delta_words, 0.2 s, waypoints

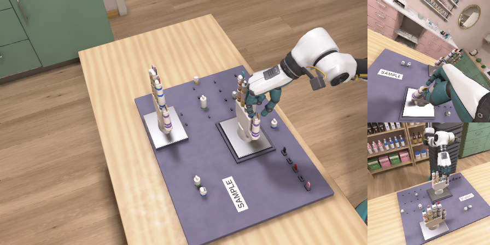R 129 746 656, -13 99 -8, -99 -13 -2, 7, tips 15 31 124, 15 63 126, 6 43 73, -10 40 66, -22 40 57. Base. Camera 1783, -7 76 65, 100 9 0

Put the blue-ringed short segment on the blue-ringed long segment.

R right 9 up 19 near 3 tipaway 0 close 1t500500500i500500500m500501504r500500502l500500501 B500500500
